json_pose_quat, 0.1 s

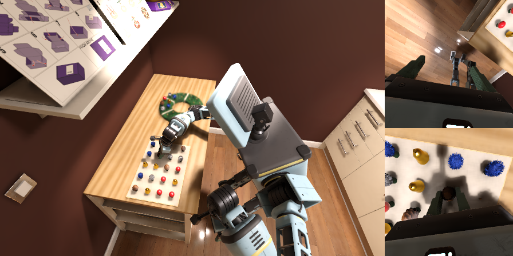R 562 -226 860, 38 2 -93, 7 -100 1, 32. L 364 278 1104, 1 0 -100, 0 -100 0, 110. Base. Camera 499 458 1837, -14 -66 -73, -98 18 3
{"right": {"position": [0.562, -0.226, 0.860], "rotation": [0.003, -0.980, -0.034, -0.194], "gripper": 0.032}, "left": {"position": [0.364, 0.278, 1.104], "rotation": [0.000, 1.000, 0.000, 0.004], "gripper": 0.110}, "base": [0.000, 0.000, 0.000]}

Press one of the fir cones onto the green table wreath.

{"right": {"position": [0.562, -0.226, 0.859], "rotation": [0.003, -0.980, -0.035, -0.194], "gripper": 0.000}}
